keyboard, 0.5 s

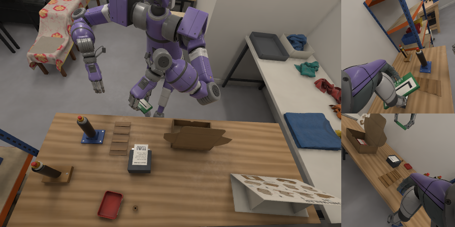R -322 742 630, 0 100 0, 34 0 -94, 68, tips 15 5 124, 21 88 125, 4 88 125, -12 88 122. L -70 591 426, 0 100 0, 71 1 71, 45, tips 15 -15 124, 21 -75 125, 4 -76 125, -12 -76 122. Base. Camera 937, 10 84 53, 99 -12 0

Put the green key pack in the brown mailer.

R> x1 L> x14 B -8 19 1.8
